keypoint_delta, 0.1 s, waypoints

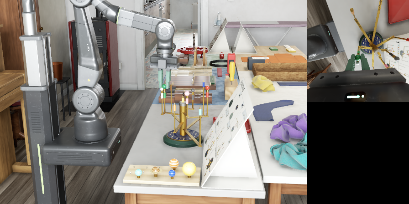R 34 430 1700, -4 100 2, 96 4 -29, 17. Camera 1435, -1 28 96, 100 2 0

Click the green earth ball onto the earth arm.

R500502500517501495484499505
